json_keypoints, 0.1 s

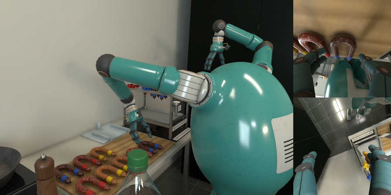R 329 -279 403, 0 0 -100, 0 100 0, 126, tips 0 -75 146, 12 74 147, -12 74 147. L 334 227 62, -56 -13 -82, 33 -94 -9, 82, tips 0 50 145, 12 -49 147, -12 -49 147. Base. Camera -476 757 504, 81 -54 -23, -55 -83 1
{"right": {"points": [329.2, -278.7, 522.5, 329.2, -351.6, 402.4, 329.5, -205.5, 402.6], "thumb": [0.0, -74.9, 145.6], "index": [11.5, 73.7, 146.7], "middle": [-11.5, 73.7, 146.7]}, "left": {"points": [401.3, 241.7, 160.0, 350.6, 179.0, 57.6, 316.8, 274.3, 66.4], "thumb": [0.0, 49.9, 145.2], "index": [11.5, -48.9, 146.7], "middle": [-11.5, -48.5, 146.7]}, "base": [0.0, 0.0, 0.000]}

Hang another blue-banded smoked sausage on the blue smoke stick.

{"right": {"points": [329.1, -278.9, 522.3, 329.1, -351.8, 402.2, 329.4, -205.7, 402.4], "index": [11.5, 73.6, 146.8]}, "left": {"points": [399.7, 240.5, 139.9, 348.9, 177.5, 37.6, 314.9, 273.2, 46.4], "thumb": [0.0, 50.8, 145.1], "index": [11.5, -48.8, 146.8], "middle": [-11.5, -49.6, 146.6]}}
